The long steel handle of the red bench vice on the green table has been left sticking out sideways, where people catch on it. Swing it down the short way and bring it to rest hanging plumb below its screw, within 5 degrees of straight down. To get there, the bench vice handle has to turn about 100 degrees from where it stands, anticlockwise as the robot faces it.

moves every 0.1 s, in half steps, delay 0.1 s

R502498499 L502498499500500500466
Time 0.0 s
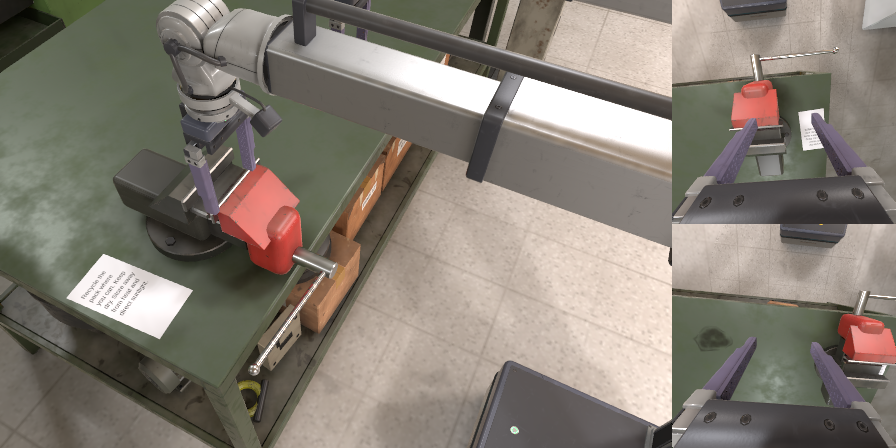C552 R507639447500600500455500411080e530577436 L465639375500600500455500411080e488577363

R506498498 L502498489496502505500
R512498493 L503496473490506510500
R520498490 L504494455483510517500
R526496488 L505488439478514524500
R529496486 L505482432473516527500
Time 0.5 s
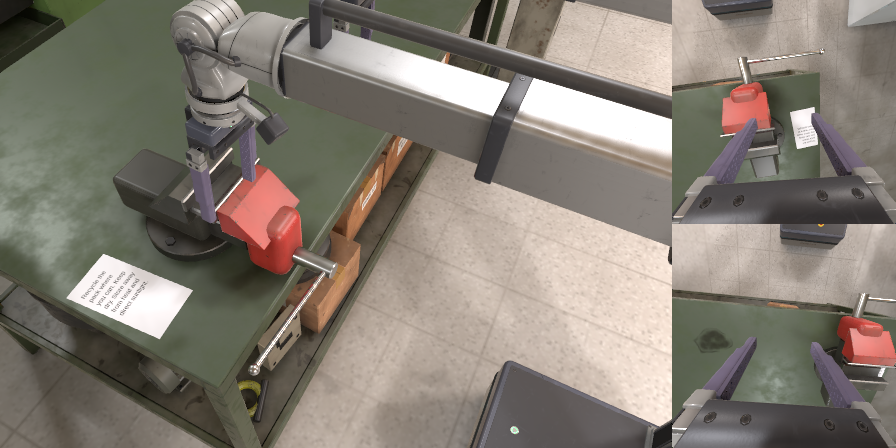C552 R510639446500600500455500411080e533577435 L465639367490599491451487414080e495577361

R531498485 L505476432471516528500
R529498486 L501470437471516528500
R529498486 L501466440472516530500
R529498486 L502460442472516530500
R531498485 L503456446471516528500
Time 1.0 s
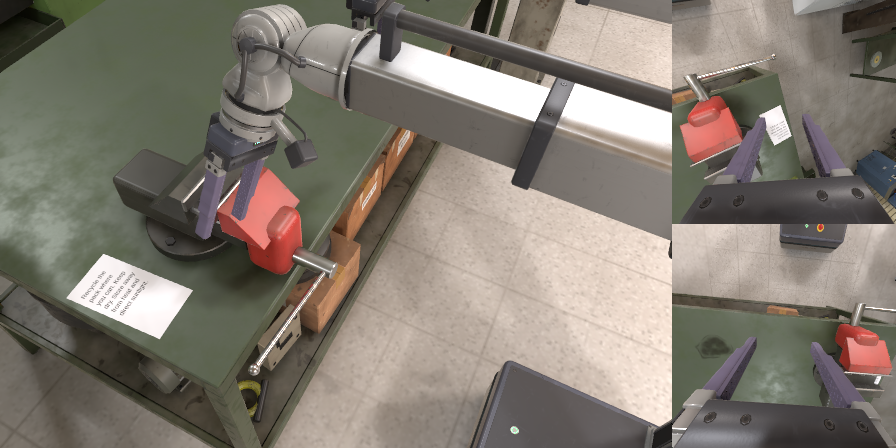C552 R517639442500600500455500411080e540577431 L465632352463589472447456428046e511577357

R529498486 L503450450471516528500
R531498488 L506446454471516528500
R531498488 L508440457471516531500
R531498485 L510436463471516531500
R529498486 L512432469471516528500
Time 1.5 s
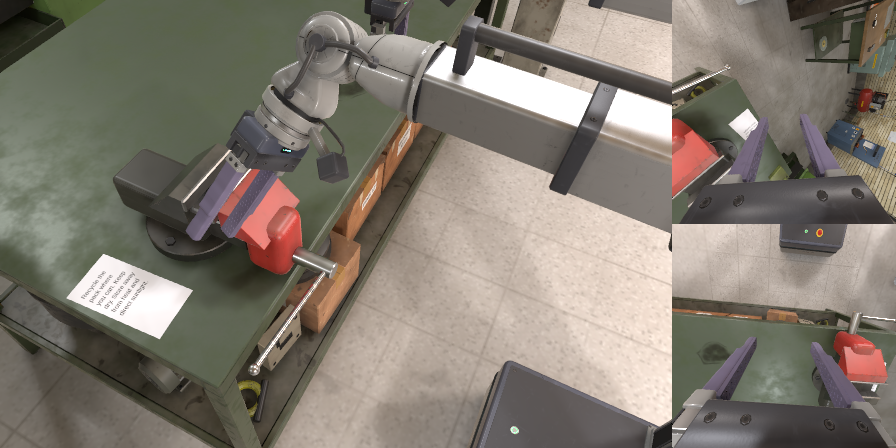C552 R524639439500600500455500411080e547577428 L466620341439569460453428448046e526577353

R529498486 L514430472471516528500
R529498486 L517428475471516528500
R529498486 L520424480472518530500
R529498486 L524420485472518530500
R529498486 L527418490472516530500
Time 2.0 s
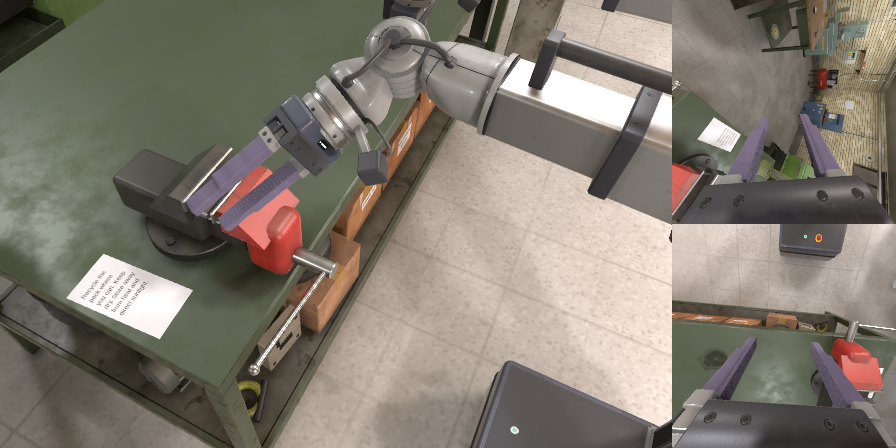C552 R531639435500600500455500411080e553577424 L470603335419542458467409473046e542577348

R529498486 L531418495471516528500
R529498486 L534416500471516528500
R529498486 L541416505472516530500
R529498486 L544416510472516530500
R529498486 L547418513472516530500
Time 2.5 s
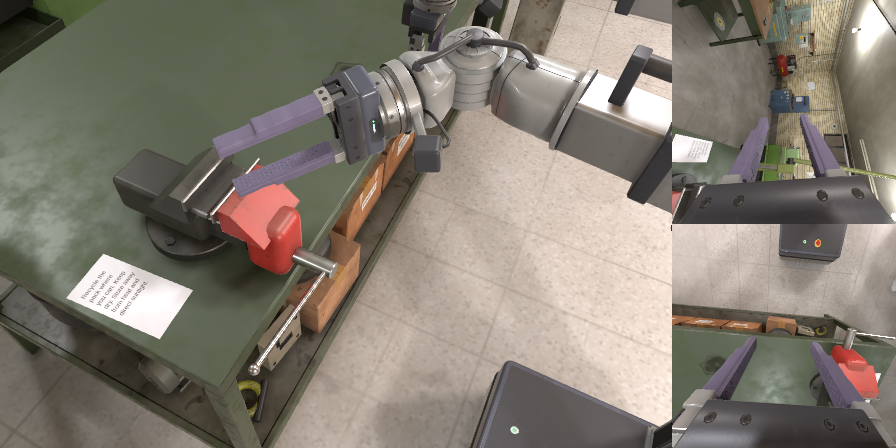C552 R538639432500600500455500411080e560577421 L479584336408511464489401498046e557577344

R528498487 L546424516474514526500
R522498489 L542434514478512524500
R517498493 L534448512483510517500
R511498495 L523466508489508513500
L511482505495504506500
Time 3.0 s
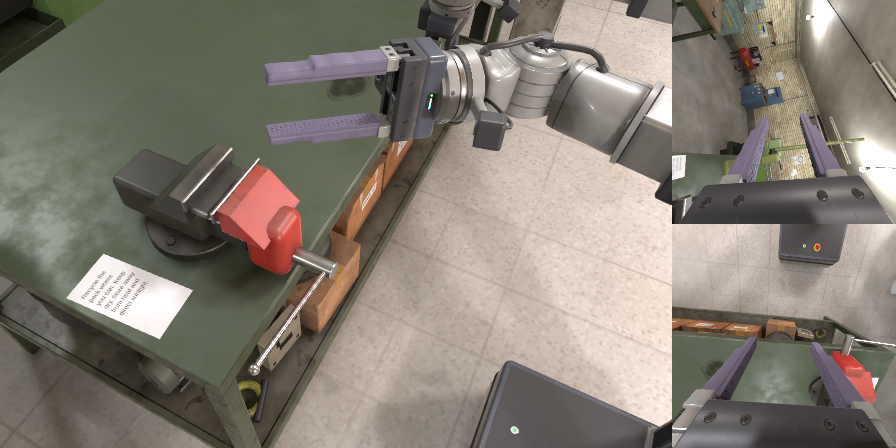C552 R542639429500600500455500411080e565577418 L488570339404489473507401515046e568577340

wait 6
R502498499
hold
hold
L502498499
hold
hold
R500502500 L500502500
R500508500e500510500 L500508500e498510501
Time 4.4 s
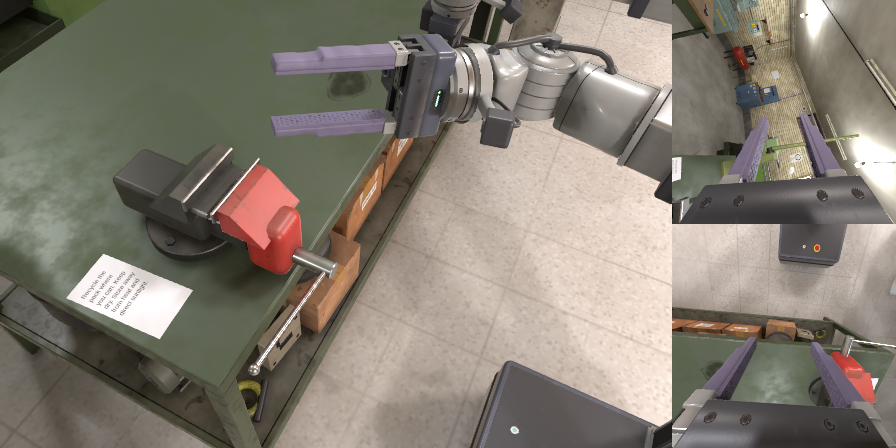C552 R543639429500600500455500411080e565577418 L489569339404488473508401515046e568577340

R500516500e500518500 L500516500e500518500
R500524500e500526500 L502524499e500526500
R500532500e500534500 L502532499e500534500
R500538500e500540500 L502538499e500540500
R502544499e502544499 L500544500e498544501
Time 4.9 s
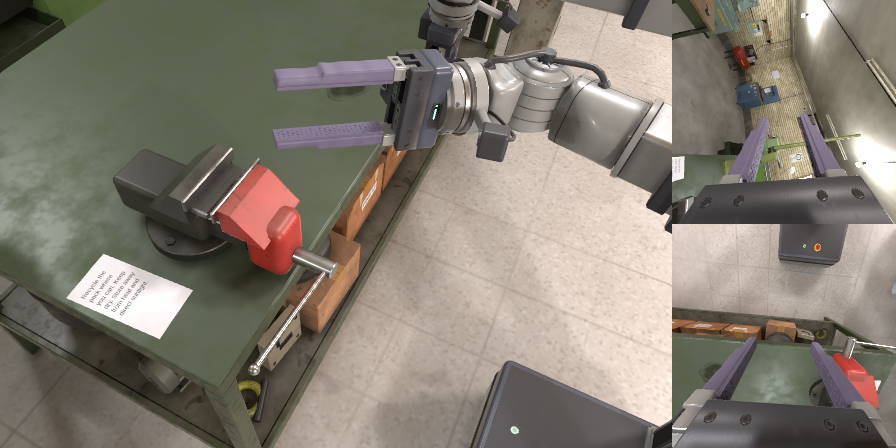C552 R543645429500600500455500411080e565583418 L489575339404488473508401515046e568583340

R502552499e502548499 L500550500e498548501
R502558499e500550500 L500558500e498550501
R500562500e500550500 L500560500e500550500
R500562500e500550500 L500558500e500550500
R500560500e500548500 L500554500e500548500
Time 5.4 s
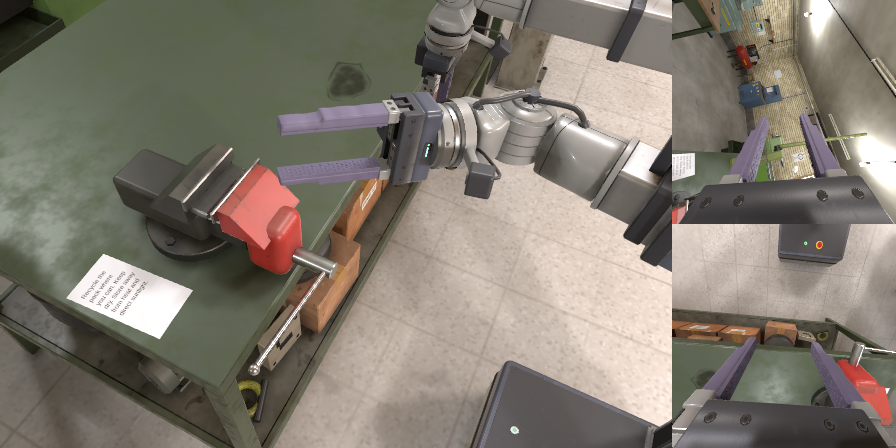C552 R543657429500600500455500411080e565595418 L489588339404490473507401515046e568595340

R500562500e500550500 L502554499e500550500
R500562500e500550500 L502554499e500550500
R500560500e500550500 L502552499e500550500
R502560499e500548500 L500550500e498548501
R502562499e500550500 L500554500e498550501
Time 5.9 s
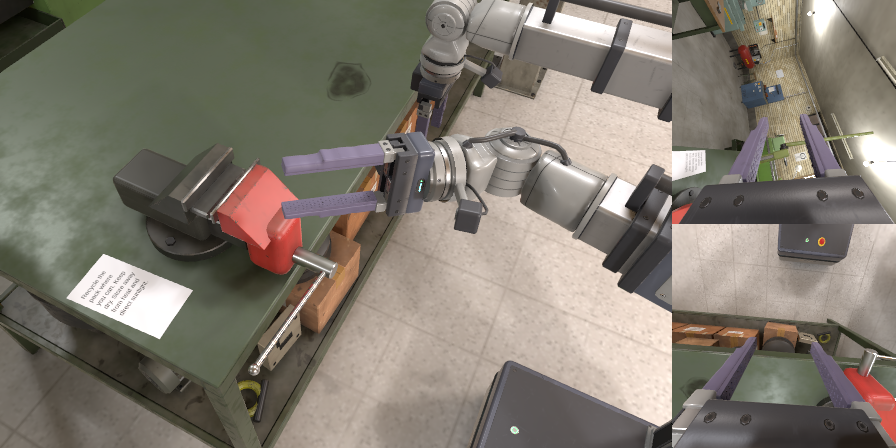C552 R543669429500600500455500411080e565608418 L489601339404490473506401515046e569608340

R500560500e500550500 L500552500e498550501
R500560500e500548500 L500552500e500548500
R500560500e500550500 L500552500e500550500
R500562500e500550500 L502554499e500550500
R500562500e500550500 L502554499e500550500
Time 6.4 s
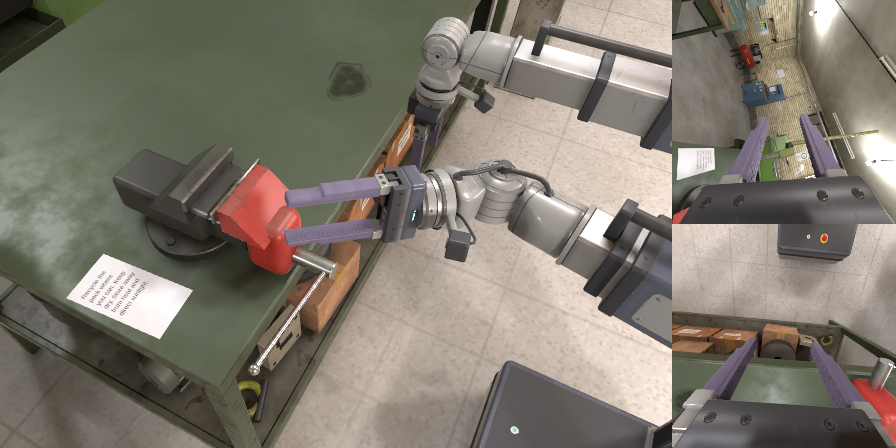C552 R543682429500600500455500411080e565620418 L489613339404490473506401515046e568620340

R500562500e500550500 L502554499e500550500
R502560499e502550499 L500552500e498550501
R502560499e502550499 L499552498e498550501
R500562500e500550500 L499552498e498550501
R500562500e500550500 L500554500e500550500
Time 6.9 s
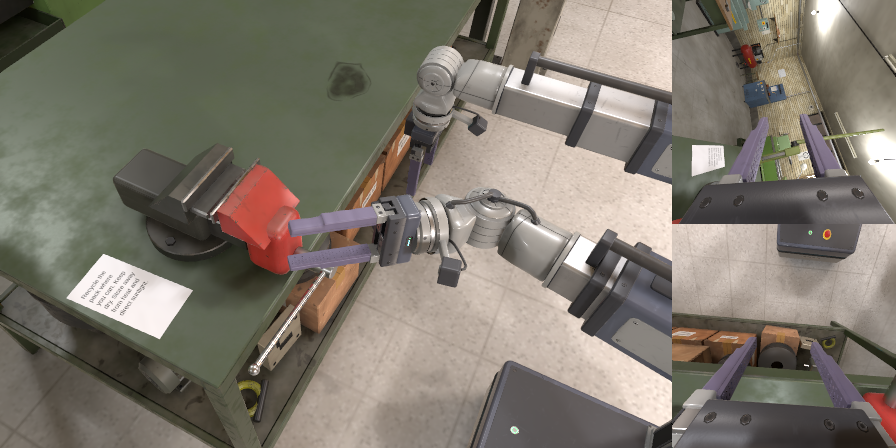C552 R543694429500600500455500411080e565633418 L489625339404490473506401515046e568633340

R500562500e500550500 L500554500e501550502
R500562500e500550500 L500552500e500550500
R500562500e500550500 L502552499e500550500
R500560500e500550500 L502550499e500550500
R502562499e502550499 L502554499e500550500
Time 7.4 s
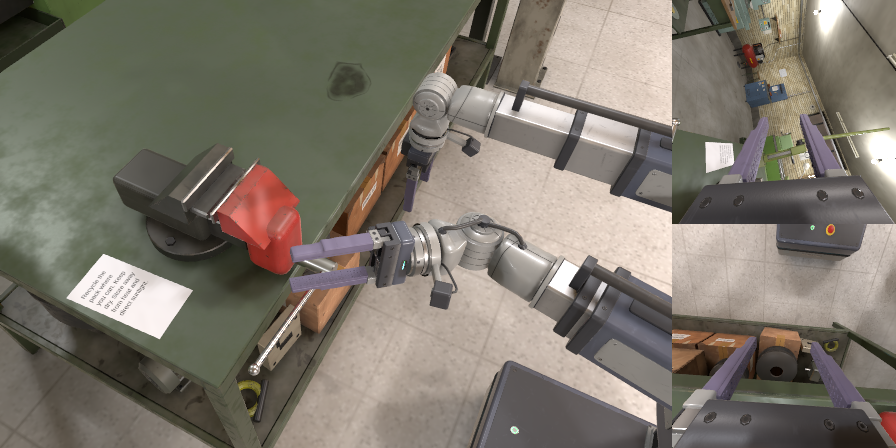C552 R543707429500600500455500411080e565645418 L489638339404490473506401515046e568645340

R502562499e502550499 L500554500e498550501
R500562500e500550500 L500556500e498550501
R500562500e500550500 L500552500e498550501
R500562500e500550500 L500554500e500550500
R500562500e500550500 L500552500e500550500
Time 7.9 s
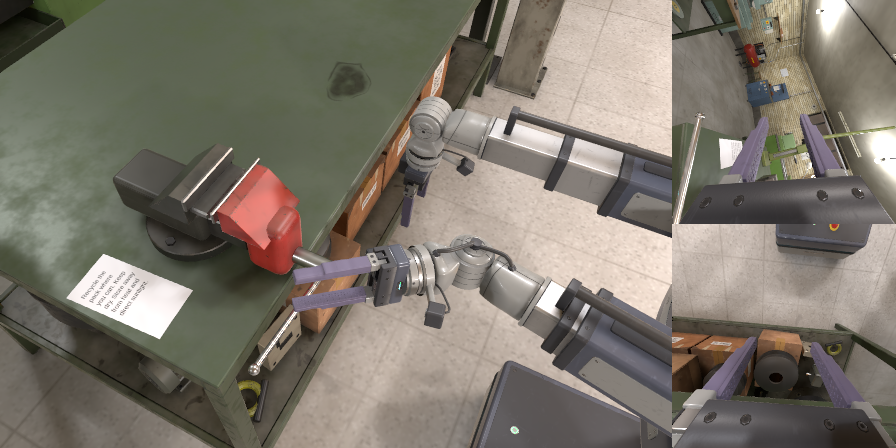C552 R543719429500600500455500411080e565658418 L489651339404490473506401515046e568658340

R500562500e500548500 L500552500e500548500
R500560500e500548500 L502550499e500548500
R500558500e500550500 L502550499e500550500
R500554500e500550500 L502546499e500550500
R502546499e502548499 L500538500e498548501
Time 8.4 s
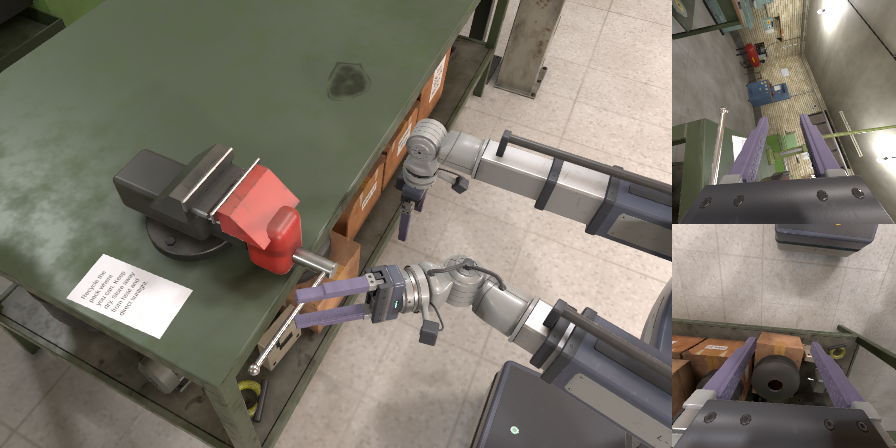C552 R543732429500600500455500411080e565670418 L489663339404489473507401515046e568670340

R502536499e502536499 L500530500e498536501
R500524500e500526500 L500522500e498526501
R500514500e500516500 L500514500e500516500
hold
hold
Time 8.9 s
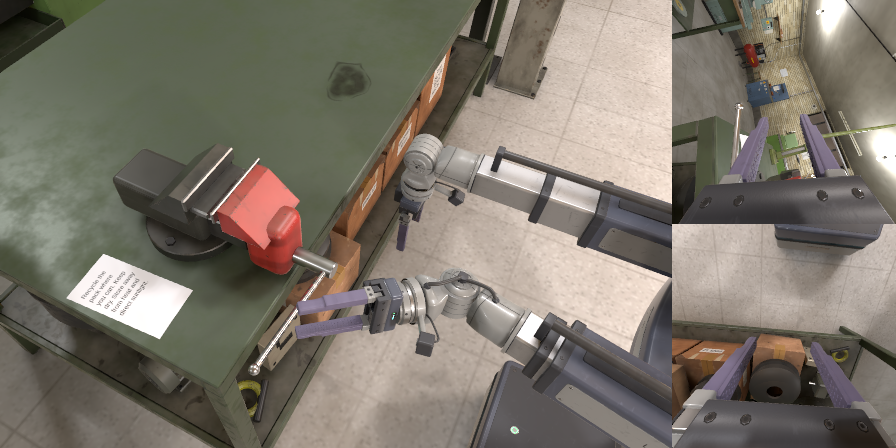C552 R543739429500600500455500411080e565677418 L489669339404488473508402515046e568677340

hold
R500500500 L502500499
R500510500e500512500 L502510499e500512500
R500526500e500528500 L500526500e500528500
R500544500e500542500 L500544500e498542501
R500558500e500550500 L500558500e500550500
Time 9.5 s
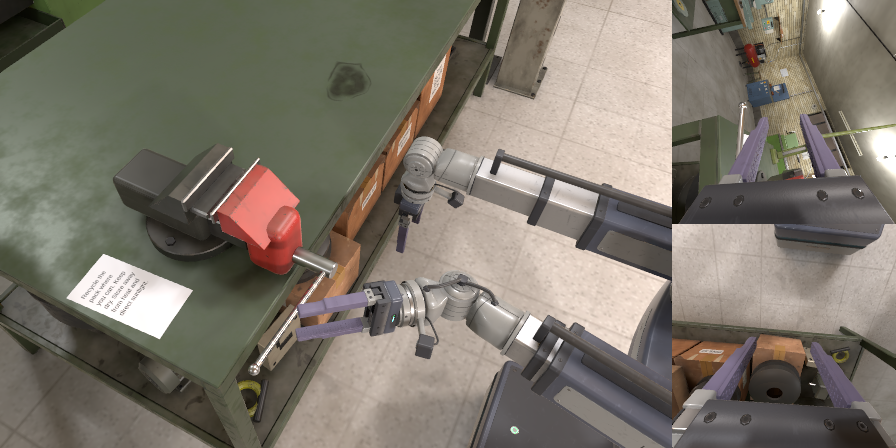C552 R543742429500600500455500411080e565681418 L489673339404488473508401515046e568681340

R500562500e500550500 L500562500e501550502
R500560500e500550500 L500556500e500550500
R500560500e500550500 L500554500e500550500
R500560500e500550500 L502552499e500550500
R502556499e502550499 L502548499e500550500
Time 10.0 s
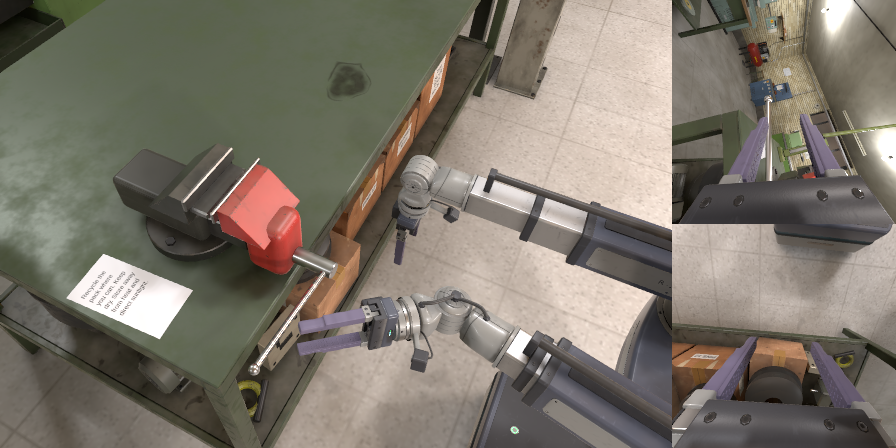C552 R543755429500600500455500411080e565694418 L489686339404490473506401515046e568694340

R502544499e502546499 L500536500e498546501
L500518500
R500506500
hold
hold
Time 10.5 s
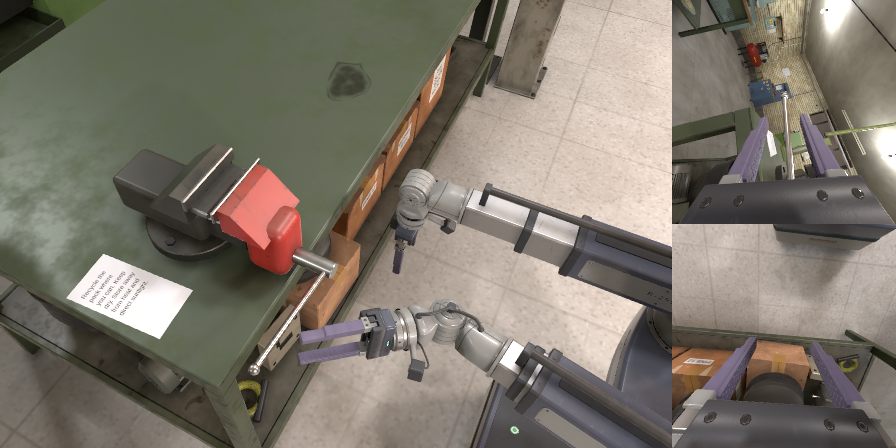C552 R543762429500600500455500411080e565699418 L489692339404488473508402515046e568699340

hold
L478498511
L457498522500498500495
L441498531
L444498528
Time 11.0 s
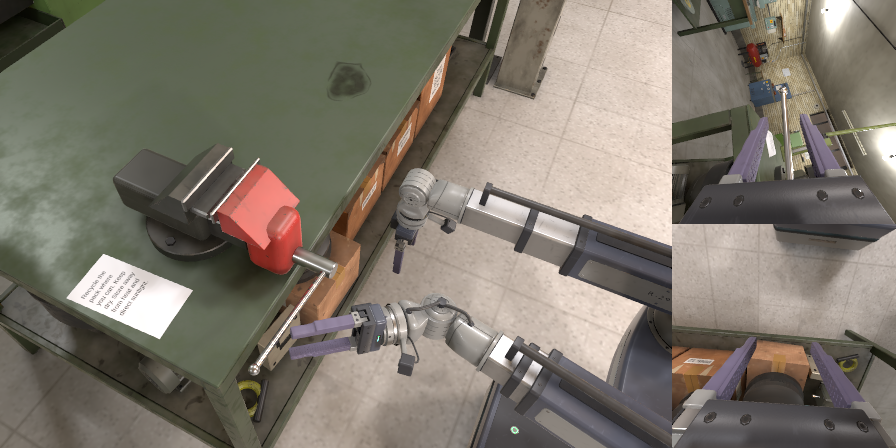C552 R543762429500600500455500411080e565699418 L482692342405488473508402515046e562699344

L457496522
L472498513500500500495
L488498507500500500495
L496498501500500500495
L500498500500500500495
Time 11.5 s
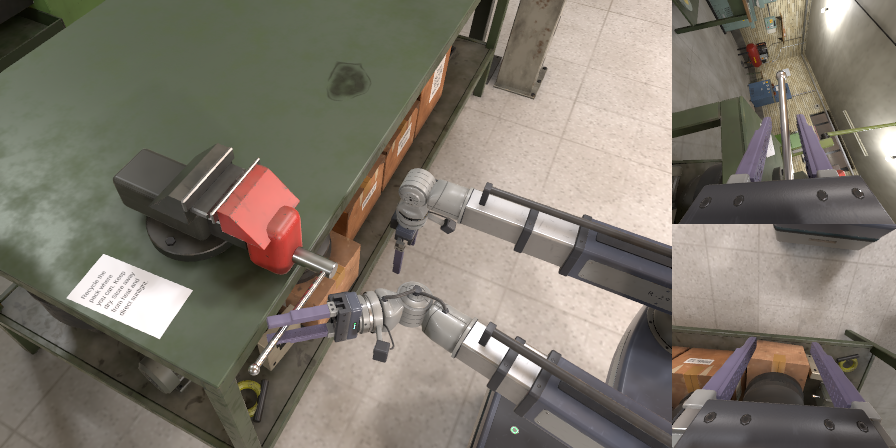C552 R543762429500600500455500411080e565699418 L475692346405488472508402516034e555699348

L502498499500500500495
L500498500500500500495
L500498500500500500495
L500498500500500500495
L502498499500500500495
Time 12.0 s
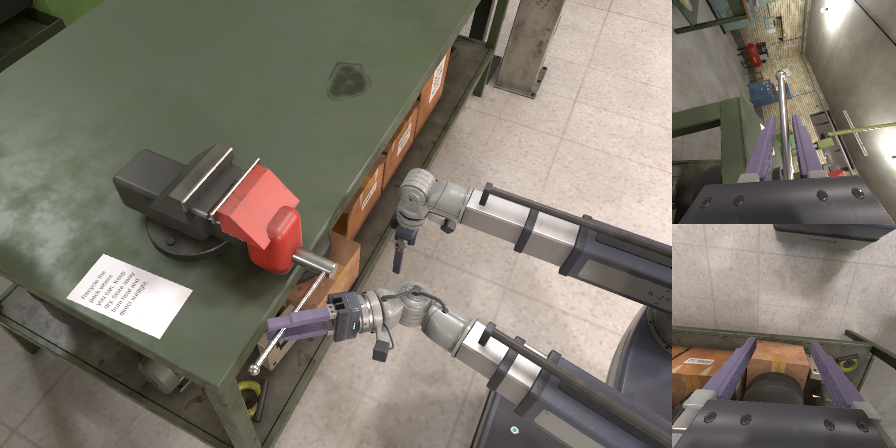C552 R543762429500600500455500411080e565699418 L475692346405488472508402516021e555699348

L502498499500500500495
L500498500500500500495
L500498500500500500495
L500498500500500500496
L500500500500500500497
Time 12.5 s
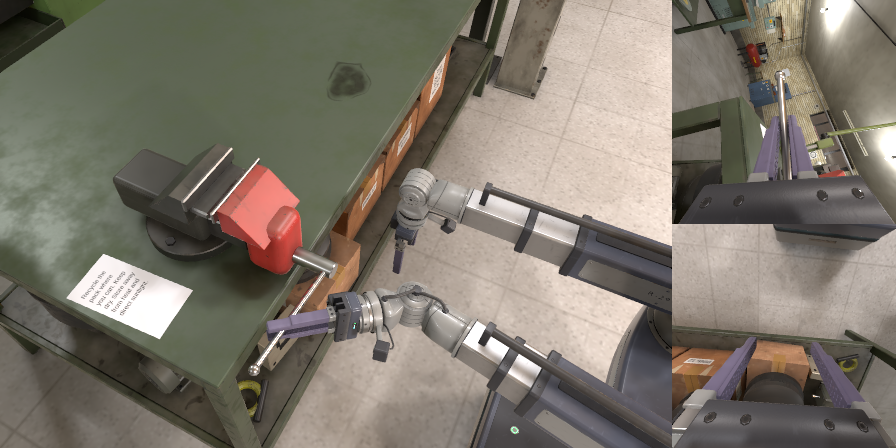C552 R543762429500600500455500411080e565699418 L475692346405488472508402516011e555699348

L502508499506502498500
L500520497514502495500
L500534497523502491500
R500500500 L502546499529500486500
L503556500535500484500
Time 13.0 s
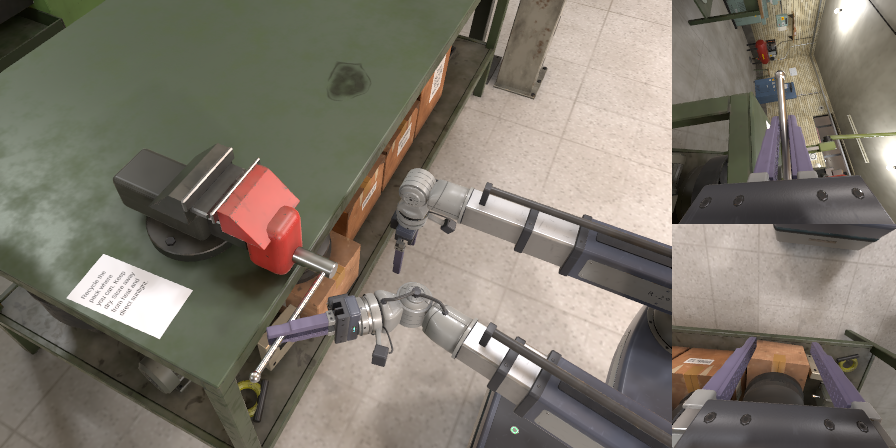C552 R543762429500600500455500411080e565699418 L475698345404498472502400501011e555699348

L504558505535500484500
L506556508534502482500
L507556512534502482500
L509556516534500482500
L510554517534500482500
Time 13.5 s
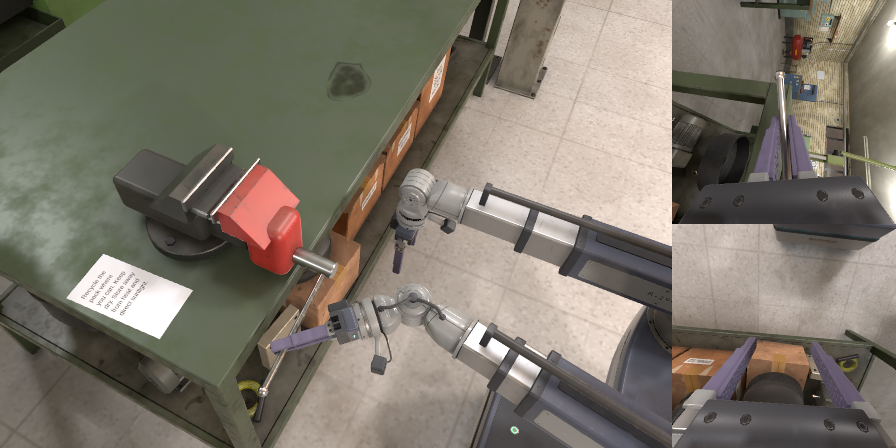C552 R543762429500600500455500411080e565699418 L476712347405521475487405472011e556699348

L511552522534500482500
L513550525535502484500
L514548527535502484500
L517546530534500482500
L516544533534500482500
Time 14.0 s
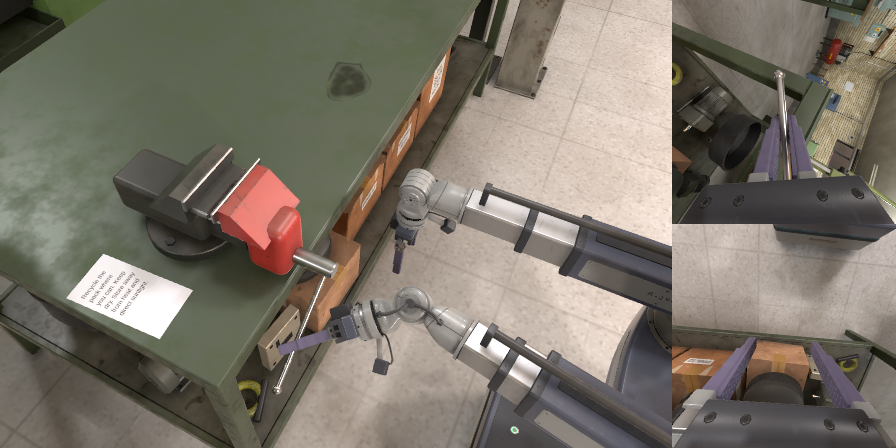C552 R543762429500600500455500411080e565699418 L479725353410541485474421445011e556699348

L519542536534500482500
L520538537534502482500
L519536540534502482500
L521534542534500482500
L522530543534500482500
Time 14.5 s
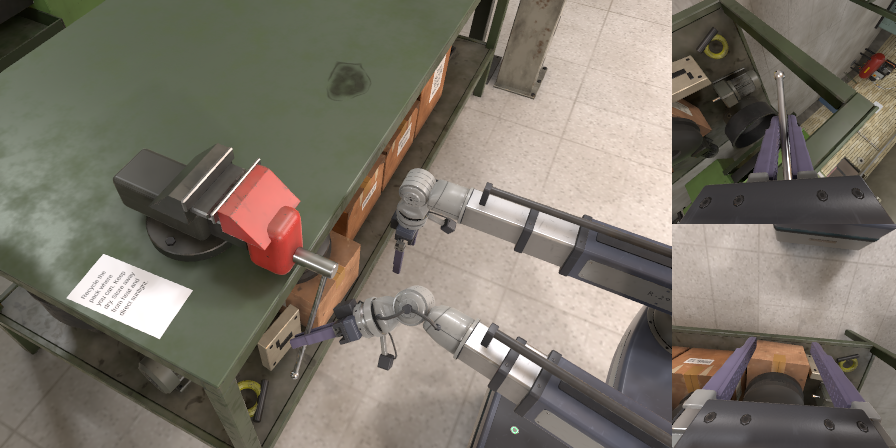C552 R543762429500600500455500411080e565699418 L484735363417556500463446425011e556699348

L523528545534500482500
L524524547534502482500
L524520547534502482500
L524518547534500482500
L524514547533500484500
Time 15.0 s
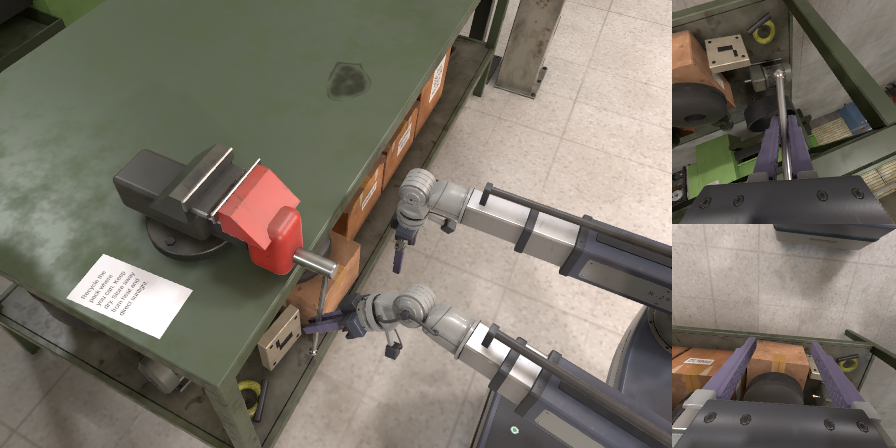C552 R543762429500600500455500411080e565699418 L490740374426565519457477413011e556699347

L524510547531500485500
L519506540525502487500
L515504531520502490500
L510502520512502493500
hold
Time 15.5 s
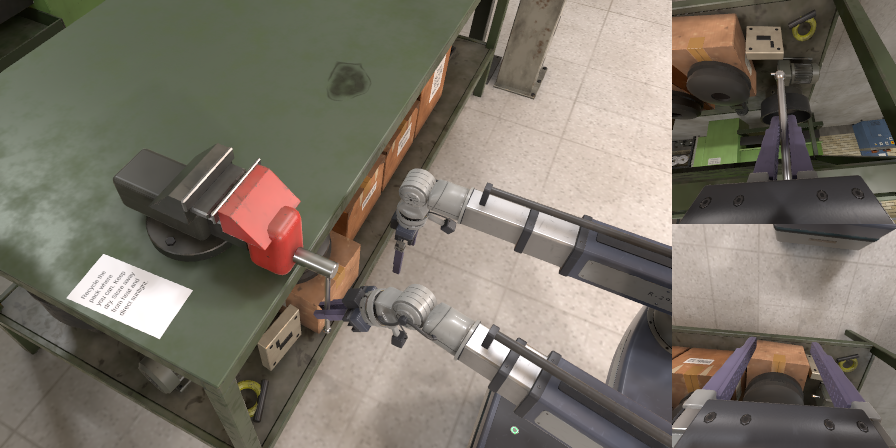C552 R543762429500600500455500411080e565699418 L494741383434567534455500411011e556699347

hold
hold
L500500500497500500519
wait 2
L500500500
hold
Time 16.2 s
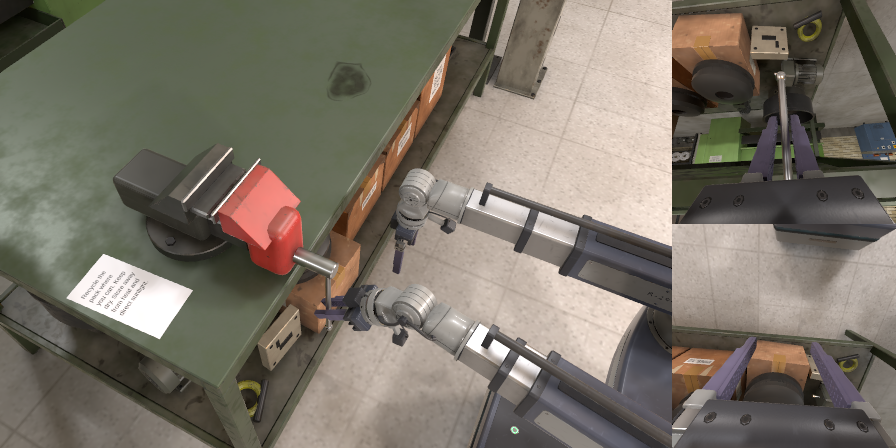C552 R543762429500600500455500411080e565699418 L495742383434567534455501411028e556699347

hold
L506502495499500498540
L527514486494500492540
L551528475491500484540
L577540463487500475532
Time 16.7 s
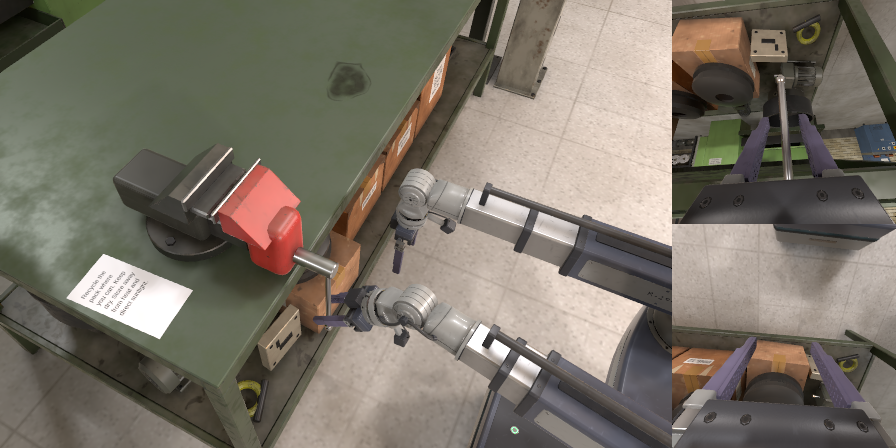C552 R543762429500600500455500411080e565699418 L498744381436570532455500411052e558699346

L594546456486500471500
L605546451485500466500
L603542452486500468500
L590534457486500471500
L570524467489500478500
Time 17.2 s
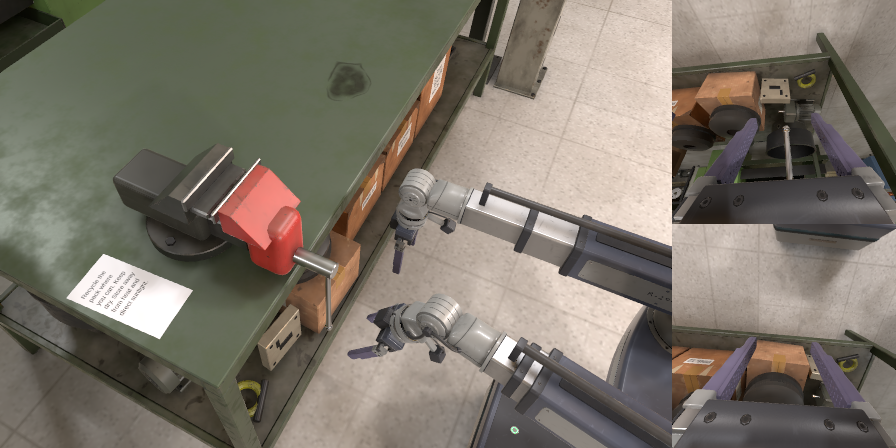C552 R543762429500600500455500411080e565699418 L520754370456587523455500411080e569699340

L539512482493500488500
hold
hold
hold
hold
